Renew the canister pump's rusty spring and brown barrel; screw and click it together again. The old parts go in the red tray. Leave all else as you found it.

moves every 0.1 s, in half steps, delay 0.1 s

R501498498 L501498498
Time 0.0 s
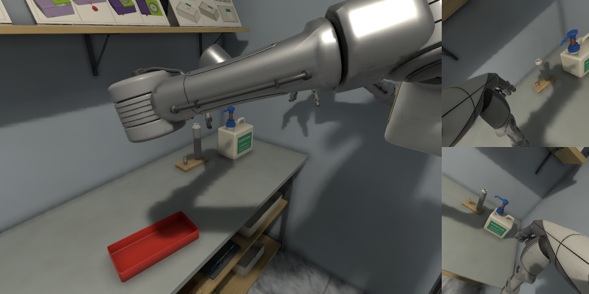C525 R594567510500600500433500574104t509490633i525612635m507613635r489613631e687559475 L485568451500600500567500426104t509510633i525388635m506387635r489387631e475525347

B504502498
B512507493
B524513487
B535519481
B543523477
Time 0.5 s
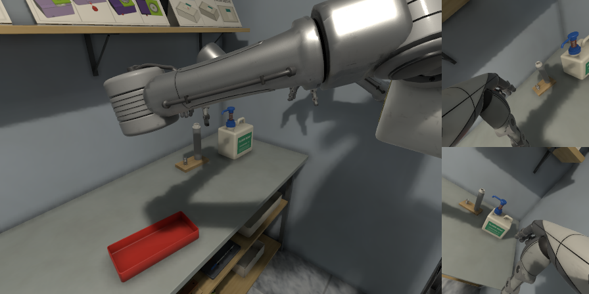C525 R592567513500600500435500576104t509490633i525612635m507613635r489613631e684559475 L481567457499600500565500424104t509510633i525388635m506387635r489387631e470525352

B545524476
B545524476
B539521479
B531517483
L508494492 B519510490
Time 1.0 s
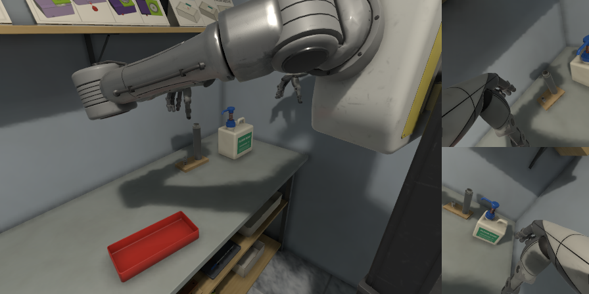C525 R580567525500600500441501581104t509490633i525612635m507613635r489613631e670559479 L465569478500600499559499419104t509510633i525388635m506387635r489387631e446525374

hold
hold
hold
hold
hold
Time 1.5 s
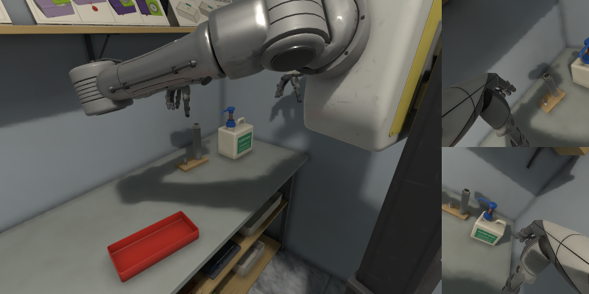C525 R580567526500600500442500582104t509490633i525612635m507613635r489613631e668559480 L464567480500600500558500418104t509510633i525388635m506387635r489387631e441525378

hold
hold
hold
hold
hold
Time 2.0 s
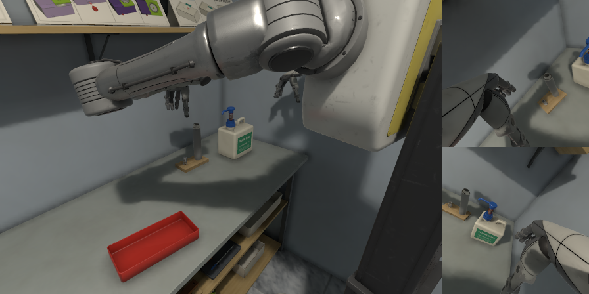C525 R579567527500600500442500582104t509490633i525612635m507613635r489613631e667559480 L463568481500600500558500418104t509510633i525388635m506387635r489387631e441525378

hold
E512504
E538514
E572526
E600536
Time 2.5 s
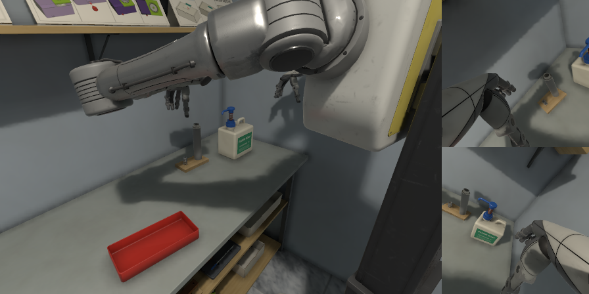C525 R579567527500600500442500582104t509490633i525612635m507613635r489613631e667559480 L463568481500600499558500418104t509510633i525388635m506387635r489387631e441525378

E611540
E603538
E576528
hold
hold
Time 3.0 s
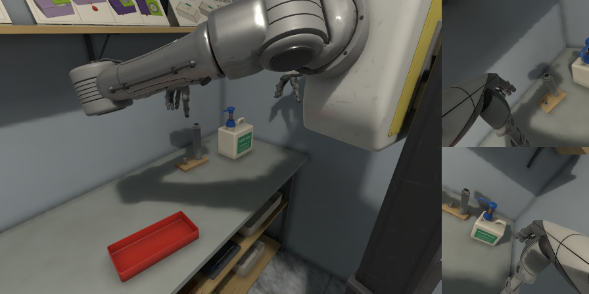C525 R579567527500600500442500582104t509490633i525612635m507613635r489613631e667559480 L463568481500600500558500418104t509510633i525388635m506387635r489387631e441525378

hold
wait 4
Lm500501500
Li497500500m499516499r500509501
Li494500500m498543486r499540495
Li493500500m500558462r500566467
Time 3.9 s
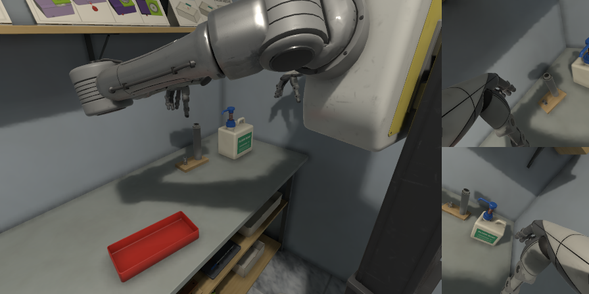C525 R579567527500600500442500582104t509490633i525612635m507613635r489613631e667559480 L464568481500600500558500418104t509510633i524387635m506392635r489389632e441525378

Li495500500m501544450r500555446
Li497500500m502520462r502525452
Lr501503474
Lm500501495r501500491
Lr500500496
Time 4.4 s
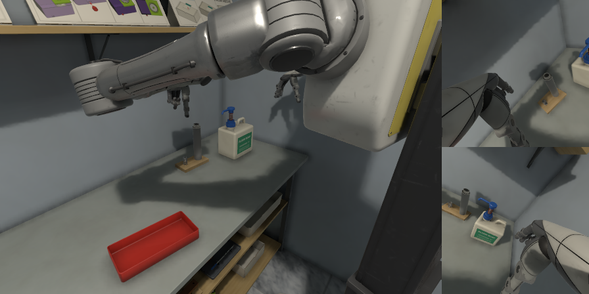C525 R579567527500600500442500582104t509490633i525612635m507613635r489613631e667559480 L464568481500600500558500418073t509510633i516388634m506453582r489457576e441525378

hold
Rr500491501
Rr499460495
Ri501500500r500434467
Rr500446446
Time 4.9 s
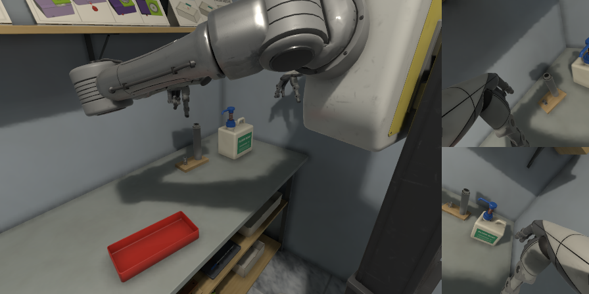C525 R579567527500600500442500582104t509490633i525612635m507613635r488584630e667559480 L464568481500600500558500418073t509510633i516389635m506453581r489457572e441525378

Rr502475452
Rr501496474
Rr501500491
Rr500500496
R491498501t501505501i500496501m500497500 L510500494502504499500t501495501i500504501
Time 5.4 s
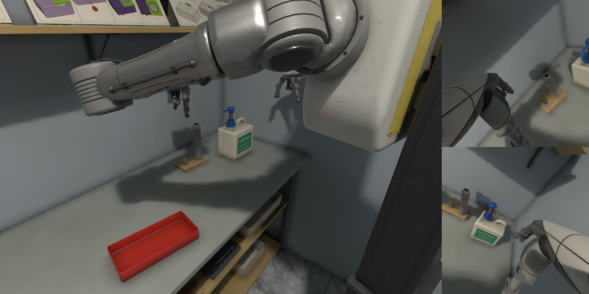C525 R579567527500600500442500582104t509490633i526612635m507613635r489543573e667559480 L464568481500600500558500418073t509510633i516389635m506453581r489457572e441525378

R473500505t501509501i500493501m500493500r500500499 L528504485501508497500t501491501i500507501
R449502513500502500500t502511500i500490500m500490500 L550508474502516496500t502489500i500509500
R426504520501504502500t502510500i500490500m500489500 L570514466505524492500t502490500i500506499
R408504527t502509500i500491499m500489500 L579516460504526491500t502491500
R399504527503502501500t502509500i500491500m500490500 L580516462504526491500t502490500i500504499
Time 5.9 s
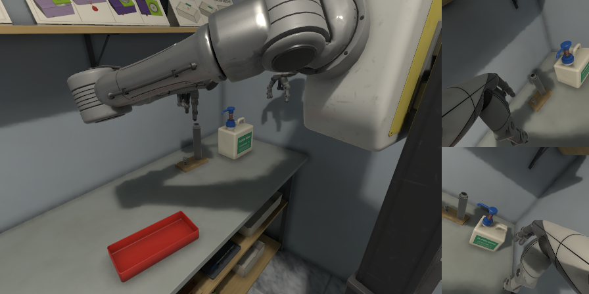C525 R567568531500600499444500583080t511503634i526599636m506600635r489543572e657560485 L476571476504600502546500411053t511497634i516402636m506453580r489457572e441528375

R396504529503504501500t502510500i500490500m500490500 L570514468505522492500t502490500i500507500e502514485
R397504531504504502500t502510500i500490500m500490500 L553510476503516493500t502490500i500510500e501510490
R397504531504504502500t500505500i500498500m500497500r500500499 L532504483501510494500t502490500i500511500
R399506530t501519498i499491499m500491498r500500497 L515500490501506497500t502491500i500511500
R404504527504504502500t500499500i500497500m500498500r500501500 Lt501492500i499510500
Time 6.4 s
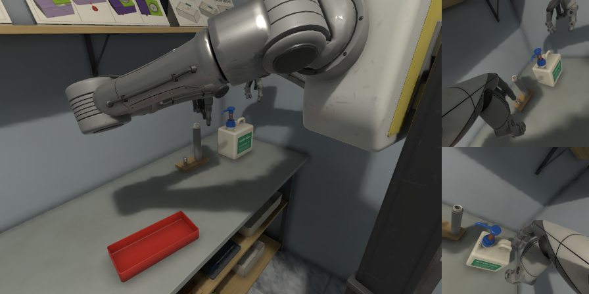C525 R540570540500600501446499584055t513516634i526587636m506587635r489543571e632559492 L490573470509600503532500405031t513481634i517414636m506453580r489457572e442532371

R413504523t500502500i500497500m500497500r500500501 Lt499499500i500505500r500500499
R422506523502504503500t499493501i500502500m500501501 L502498499t501485497i502518496m500500497r500500497
R430512520i500501500 Lt500502500i500503500m501500500r501500500
R448518516504502502500 Lt500501501m500500501r500500501
R472526508 Lt499505501
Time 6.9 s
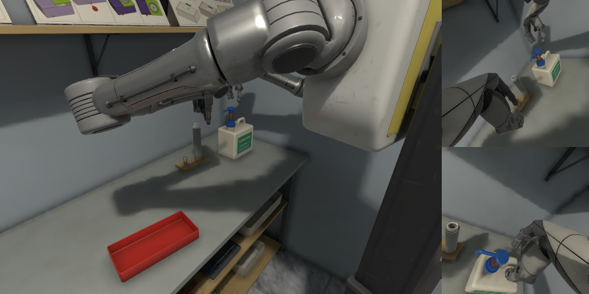C525 R518572546499600501449499586050t513518634i525584635m506584635r489543571e611554494 L490573470509600503532500405016t515473633i517428635m507453579r490457570e442532370

R492524503
hold
R503502498
hold
hold
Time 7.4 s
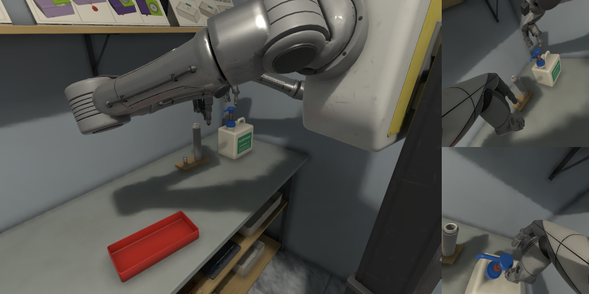C525 R516576547499600503449497586050t513518634i525584635m506584635r489543571e608555493 L490573470509600503532500405020t514475634i516424636m506453580r489457571e442532370

hold
hold
R502496496 L503496498
hold
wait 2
R502512499
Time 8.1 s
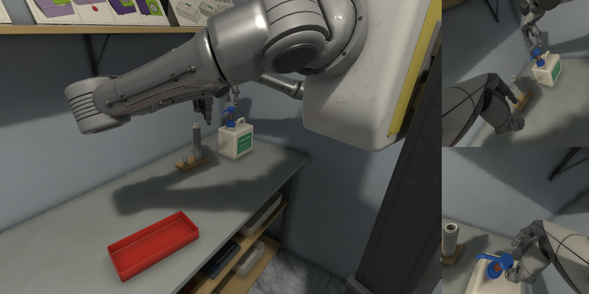C525 R516576547498600503449497586050t513518634i525584635m506584635r489543571e608555493 L490573469509600503532500405020t514475634i516424636m506453580r489457571e442532370

R502524499
R503532498
R503530498t500502500i500498500m500498500
R502524499t501506500i500495500m500495500
R502514499500500500500
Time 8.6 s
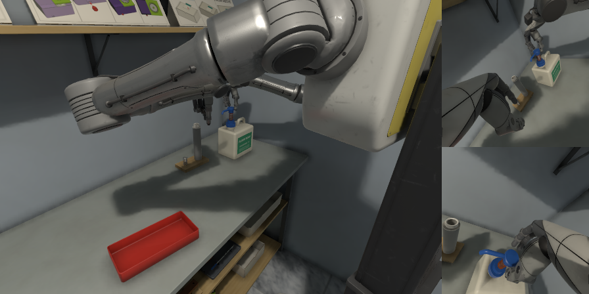C525 R516583547499600503449497586048t513519634i525583635m506583635r489543571e609558491 L490573470509600503532500405020t514475634i516424636m506453580r489457571e442532370

Rt501505500i500495500m500495500
R502502499t501505500i500495500m500495500
Ri500495500m500495500
Rt500500499i500495500m500495500
R503498498t501509498i500497499m500497499
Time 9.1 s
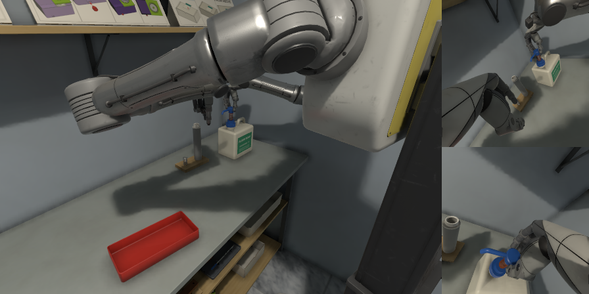C525 R515585547499600502449497586035t514525635i525576636m506576636r489543571e609558491 L490573469509600503532500405020t514475634i516424636m506453580r489457571e442532370

Rt503527492i499490497m500490496r500500497
Rt505542484i498482494m500483492
Rt505543482i497479493m499479491r500500497
Rt505542482i497478493m499478491r500500497
R502494499t505542482r500500497
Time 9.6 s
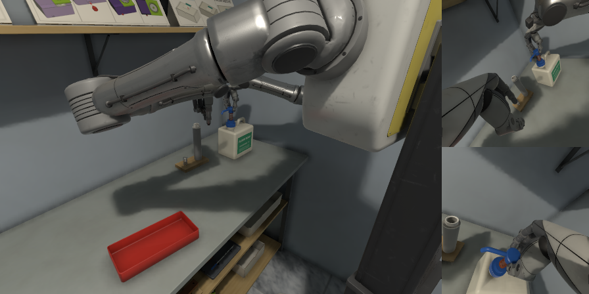C525 R516585547499600502449497586031t515528634i526575635m506575635r489543568e609558491 L490573470509600503532500405020t514475634i516424636m506453580r489457571e442532370

R502478499t505542482r500500497
R502458499t505542482r500501497e493478516
R502442499t505542482i497478493r500501497
R502432499t505542482r500501497
R503438498t505542482
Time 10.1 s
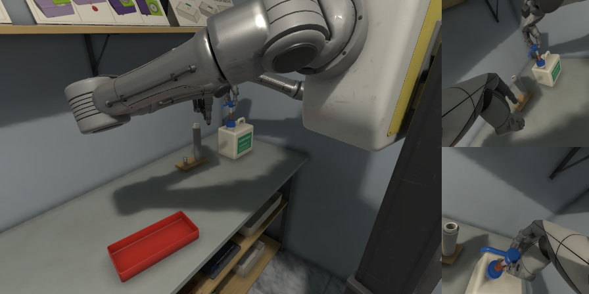C525 R516576547499600503449497586031t515528634i526575635m506575635r489544563e608555493 L490573470509600503532500405020t514475634i516424636m506453580r489457571e442531370

R505448497t505542482r500501498 L503498501
R517468494500498500500t505542482 L509498518
R531478490500496500500t505542482r500502499 L517498539
R553506483497494499500t504542482 L526498564
R568524481498492501500t504542482 L532498586
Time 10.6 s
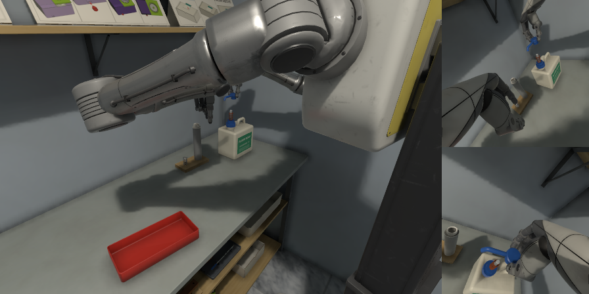C525 R520567546499600502447497585031t515528634i526575635m506575635r489546560e610552496 L492573475510599503531500405020t514475634i516424636m506453580r489457571e443532375

R583534479500492500500t504542482 L536498600
R593540475499490498500t504542482 L539498605
R596544473499488498500t504542482e603526476 L538496606e552492599
R594550472500488500500t504542482e602522472 L537496604e555486596
R586560472498488501500t504542482 L537496604e562488591
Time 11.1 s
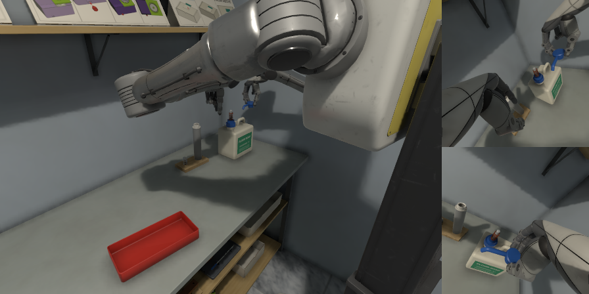C525 R542577540498600503440497580031t515528634i526575635m506575635r489547560e633561491 L501573502510600502531499405020t514475634i516424636m506453580r489457571e454533399

R574574475497490499500t504542482 L537498604e568488587
R557586481499494498500t504542482 L534498604e574484586
R541596486t504542482 L533498602e578482581
R524604490t504542482 L531498591e578482572
R512606493t504542482 L526498580
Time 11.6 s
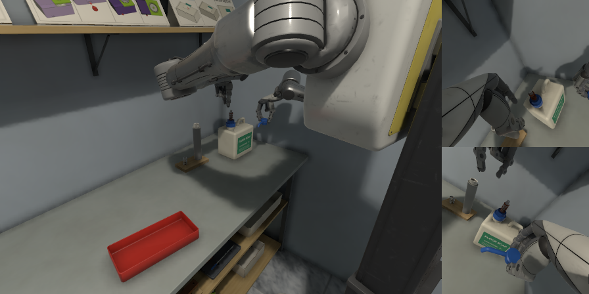C525 R558599535498600502435498576031t515528634i526575635m506575635r489547560e653567479 L510573530510600502531499405020t514475634i516424636m506453580r489457571e472528422

R503606493t504542482 L524502572
R500606496t504542482 L520506563
R498602497t504542482 L514518541
R500596496t504542482 L505526520
R498582497t504542482 L500518504
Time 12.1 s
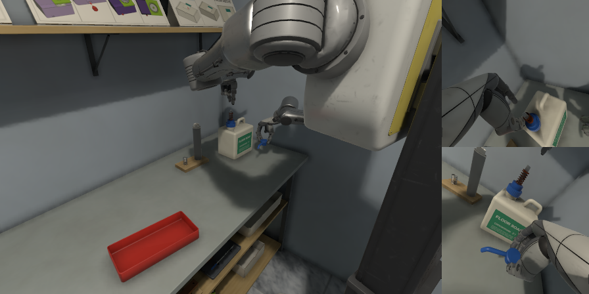C525 R559628535499600501435498576031t515528634i526575635m506575635r489547560e652575469 L516577547510600502531499405020t514475634i516424636m506453580r489457571e490524435

R498572497t504542482
R498560497t504542482
R501548497t504542482
R501534497t504542482
R501522497t504542482
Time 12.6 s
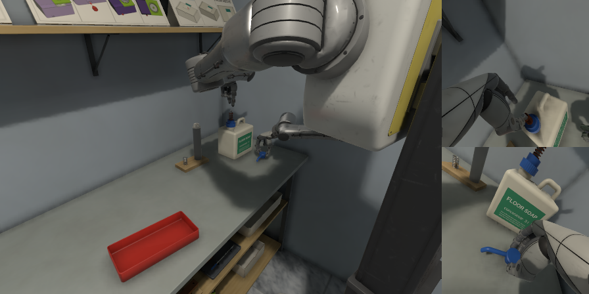C525 R559645535499600501435498576031t515528634i526575635m506575635r489547560e647580464 L516578547509600503532500405020t514475634i516424636m506453580r489457571e492525436

R498510497t504542482 L500498496
Rt503542482
Rt503542482
Rt503542482
Rt503542482
Rt503542482i497478493
Rt503542482 L499496494
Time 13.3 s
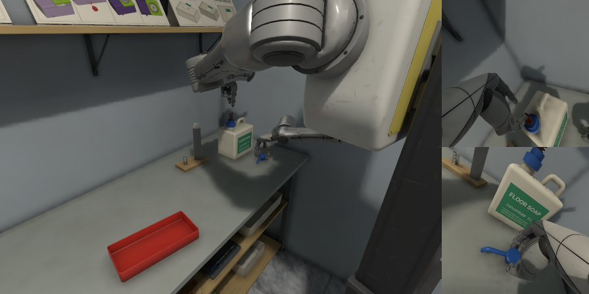C525 R559647535498600502435498576031t515528634i526575635m506575635r489547560e646581463 L516578547509600503532500405020t514475634i516424636m506453580r489457571e492525435

R499496498t503542482
Rt503542482
Rt503542482
Rt503542482
Rt503542482
Rt503542482 L500506496
Rt503542482 L500520496
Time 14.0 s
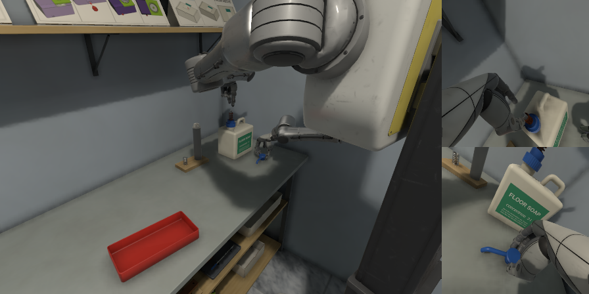C525 R559647535498600502435498576031t515528634i526575635m506575635r489547560e646581463 L516578547509600503532500405020t514475634i516424636m506453580r489457571e492525435

Rt503542482 L500536496
Rt503542482 L500544496500500500500
Rt501522493i498488497m500489496 L500544496
Rt500499500i500499500m500499500 L500538496
Ri500501500m500501500 L501530494t501497501i500504500
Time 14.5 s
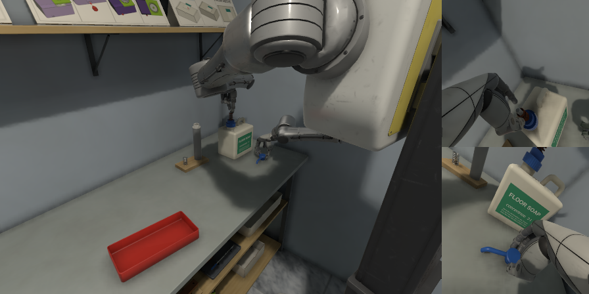C525 R559647535498600502435498576031t515528634i526575635m506575635r489547560e646581463 L515588547509600503532500405020t514475634i516424636m506453580r489457571e495530435

L499522494t501496501i500506500
Rt500501500i500501500m500501500 L500512496t501495500i500506500
Ri500501500m500501500 Lt501494500i500506500
Rt499497500i500505500m500505500 L500498496t500498499i500502499
Rt499491500i500510500m500509500r500498505 Lt501488497i501512496m500500499r500500499e503492505
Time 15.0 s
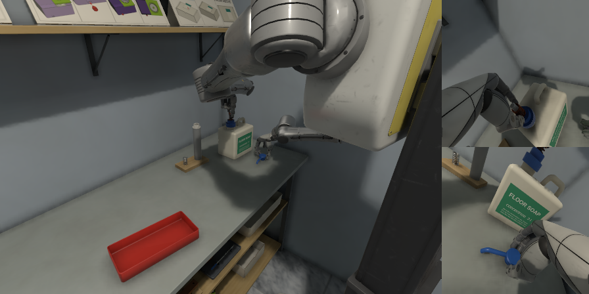C525 R559647535498600502435498576036t514525634i526577635m506577635r489547560e646581463 L515593547509600503532500405012t515470634i517430636m506453580r489457571e497533435

R501486497i500509500m501509500r500497507 Lt502478493i503523492m500500496r500500497
R500466496t499495500i500504500m501504500r500497507 Lt503468488i505531487
R501440497m501500500r500499506 L500486496t504462483i507536482m500500496r500500497
R499416498i500498500m500498500e521480530 L500464496t504466485i506532484m500500497r500500497
R499400498 L500444496t503472489i504527488m500500497r500500497
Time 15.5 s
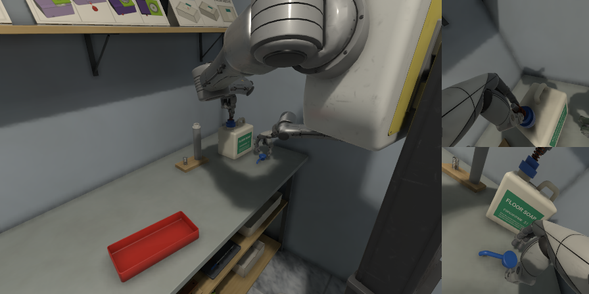C525 R559641535498600502435497576054t513516634i526586635m507586635r489543569e648579464 L515593547509600503532500405005t516466634i518435635m507453576r489456568e496532435

R498390497r500500501 L500430496t502478492i503521492m500500497r500500497
R498386497 L496428490t501484495i502515495m500500497r500499497
R499384498 L494434483500502500500t501489497i502511497m500500497r500499497
R496384498 L487458468499506498500t500492498i501508498m500500497r500499497
R490384499 L478484450499512498500t500495499i501506498m500499497r500499498e443498469
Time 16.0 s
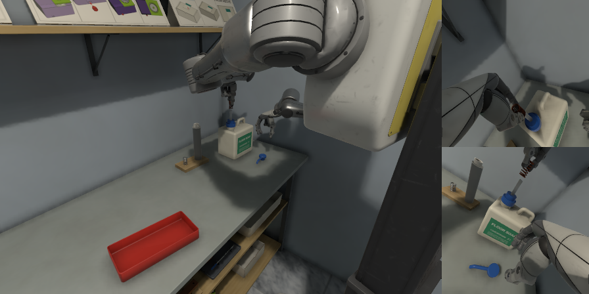C525 R559613535498600503435497576052t513516634i526584635m507585635r489544571e654573472 L515576546509600503531500405006t516466634i517434635m507453571r489456563e489525434

R474388504497498499500 L468506430499518498500t500496499i500505498m500499499r500499499e427510451
R454396510497494499500 L459518412498522501500t500497499i500504499m500499501r500499501e419520435
R434410515499490498500t500497500i500504500m500504500 L455526401497524499500m500500503r500500503e416524422
R417430521499482498500 L454528396499524498500t500492498i501507498e418518417
R405448526499480498500 L453526395499524498500t501490498i502510497m501500500r500500499
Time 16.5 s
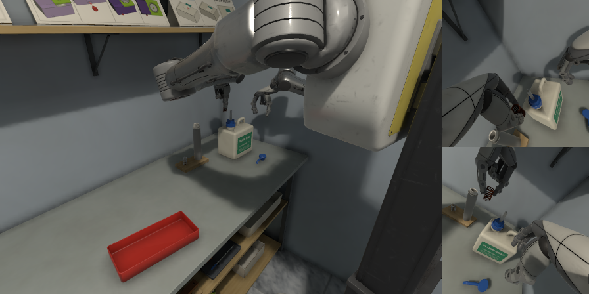C525 R550586537498600502432498574053t513516634i526585635m507585635r489544571e646564485 L507577528509600502516500401008t516467634i517433635m507452570r489454563e469529419

R403462525499480498500 L453526395499526498500t501490498m500499498
R408474522500482500500 L453526395497526499500t500490497i501511497m500499497r500499497
R418480520500484500500 L455526394497526499500t500491497i501510497
R429488518500486500500 L456526395499526498500t500493498i501508498
R435494517501488502500 L454528396499524498500t500494498i501507498
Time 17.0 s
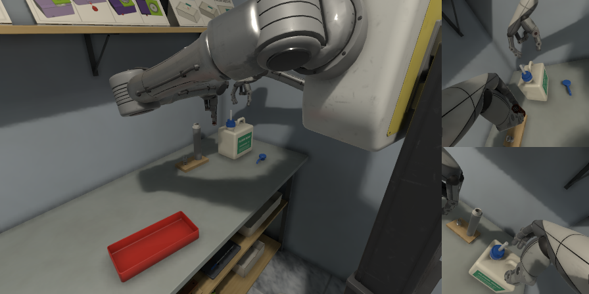C525 R526577544501600500421501561058t513514634i526588635m507588635r489544571e624554496 L494584501509600500494500400007t516466634i517434635m507451569r489454561e450531394

R451508512501492502500 L454528396496524498500t500494498m500500501r500500501
R473524505501496502500 L456528395496526498500t500493498e460462417
R493528500 L456526395499526498500t500491498i501509497
L454526396499524498500t500488497i502512496m500500499r500500499
L456526395497524499500t500487497i502513496
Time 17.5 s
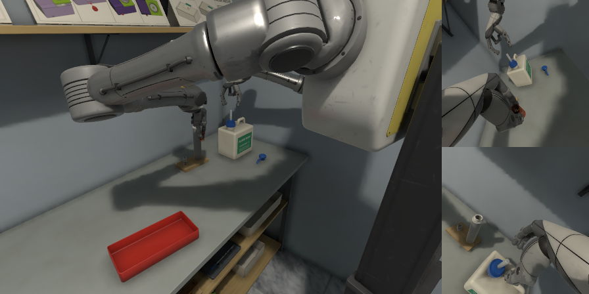C525 R515580547501600499417501556058t513514634i526588635m507588635r489544571e614551497 L482591474509600498471500404008t516467634i517434635m507451569r489454562e439525369

R502498499 L454528396497526499500t500487496
L455528398497526499500t500487496i502512496
L455526398499524498500t500489497i502511497
L457526397499524498500t500491498i502510497
L454526396498524501500t500491498
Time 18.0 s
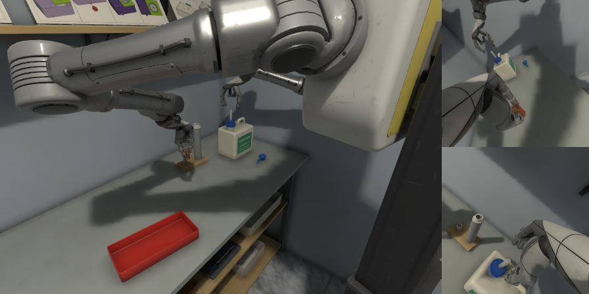C525 R515581547500600500417500556058t513514634i526588635m507588635r489544571e614552497 L470598447509600495451500413007t516466634i517434635m507451568r489454560e435514349

L454526396498526501500t500492498i501508497
L455526398497526499500t500493498i501507498
L455526398499524498500t500494498i501506498m500500501
L455528398499524498500t500492498i501508498r500500501
L455528398498526501500t500490497i501510497e507492462
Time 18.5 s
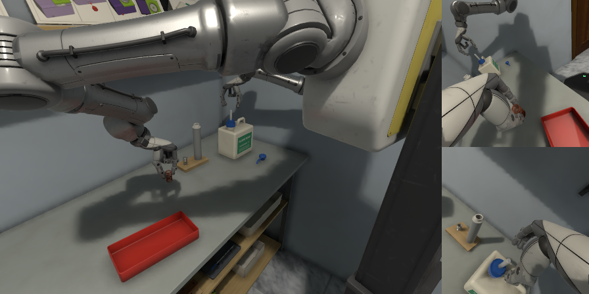C525 R515581547500600500417500556058t513514634i526588635m507588635r489544571e614552497 L458605420507600494433500426008t516467634i517434635m507451568r489454560e435508333

L455526398498526501500t500487496i501513496m500500499
L457530400497526499500t501487496r500500499
L461538407497526499500t500488497
L469550423498520501500t500488497
L479560447498510501500t500489497i502512496
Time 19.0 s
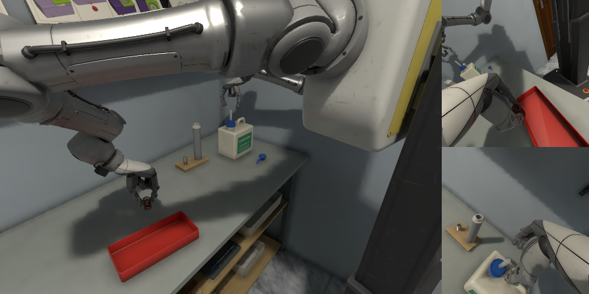C525 R515581547500600500417500556058t513514634i526588635m507588635r489544571e614551497 L446614394506600492417500444007t516466634i517434635m507451568r489454560e438507323

L489564471t500489497i502511497
L497558488t500490497i502509497e501542521
L502544496t500491498e499534524
L503530501t500492498i501508497
L502518499t500492498
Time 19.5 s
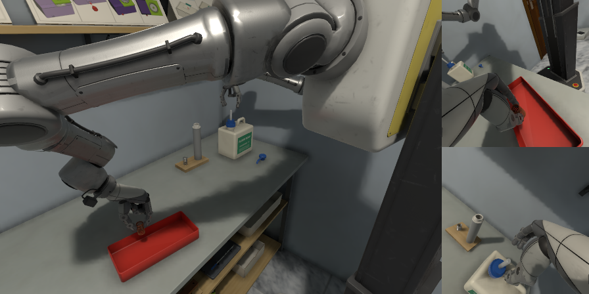C525 R515581547500600500417500556058t513514634i526588635m507588635r489544571e614552497 L443629387506599491415500448007t516466634i517434635m507451568r489454560e439516325

Lt500489497i501510497
Lt501486496i502513496
Lt500484495i502515495
Lt500485496
Lt500486496i502514496
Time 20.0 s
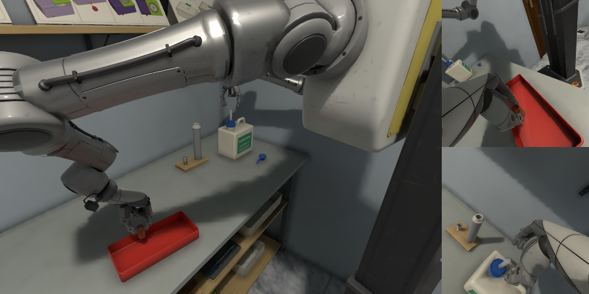C525 R515581547500600500417500556058t513514634i526588635m507588635r489544571e614552497 L443631386505599491415500448007t516466634i517434635m507451568r489454560e439518325

L504498500t500487496i502513496
R506498501 L506498501t500488497i502512497
R507498500 L504498502t500491498i502510497
Lt499493498i501508497
Lt499495499i501506498
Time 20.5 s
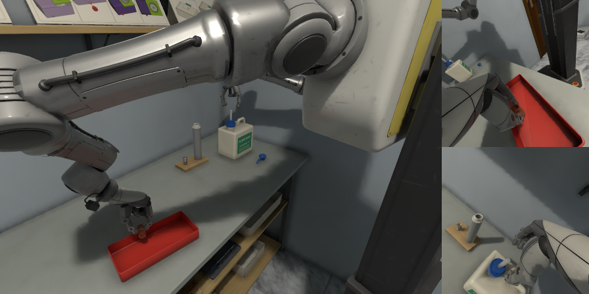C525 R515581547500600500417500556058t513514634i526588635m507588635r489544571e615551497 L443631387505599491415500448007t516466634i517434635m507451568r489454560e439518326

Lt499496499i500504499m500500502r500500502
R502500499 L503498501t500493498i501506498m500501503r500501502
R502514499 L502506503t500492498i501507498m500500502
R504530500 L500516504500502500500t499492498
R504550500 L500528504t500490497i502510497m500500499r500499499
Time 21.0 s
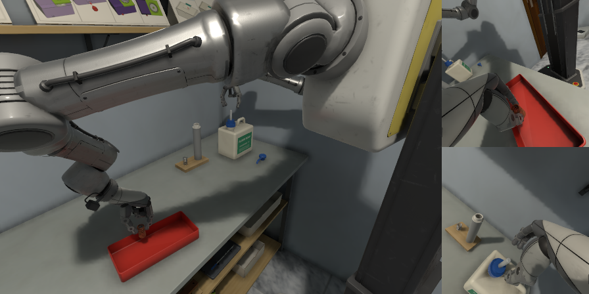C525 R515582547500600500417500556058t513514634i526588635m507588635r489544571e614552497 L443632387505599491415500448007t516467634i517434635m507452570r489454562e439519326

R504564500 L501536502t500489497i502512497
R504568500 L503538501t500489497m500500498
R504560500 L503534498t500489497r500500499
R503550498 L503526498t500491498i501510497
R503540498 L503518498t500494499i501507498
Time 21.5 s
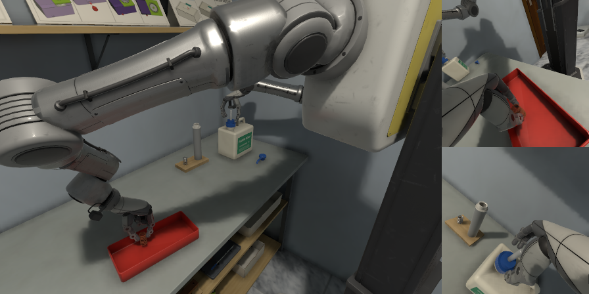C525 R516598547500600500417500556058t513514634i526588635m507588635r489544571e614557493 L443641388506599491414500448007t516466634i517434636m507452568r489454561e440527329

R502530499 L503508501t500498499i500503499
R504522500500504500500t500502500i500498500m500498500 L503502501t500499500i500499500r500500501
R504510500500540500500t500504500 Lt500500499
R504502500500582500500t501511499i499495500m500495499r500500498 L502496499i500499500
R501498497500604500500t500501500i500499500m500499500r500500501e428530448 L502480499t500501500
